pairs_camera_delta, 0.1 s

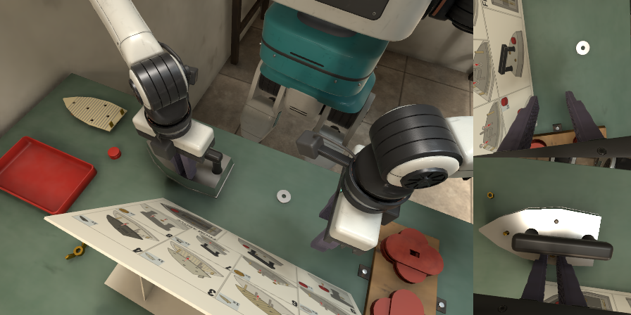R -108 26 596, -2 49 87, 90 40 -20, 15. L 149 123 477, -4 51 86, 40 -78 49, 46. Base. Camera 580, 4 -52 -86

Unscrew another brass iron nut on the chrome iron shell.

R: position x=-2 y=-1 z=+1 rotation rx=-0.8 ry=+11.2 rz=+18.6 grip=-8 | L: position x=+0 y=+0 z=+0 | base forward=+0 left=+0 turn_left=+0.0
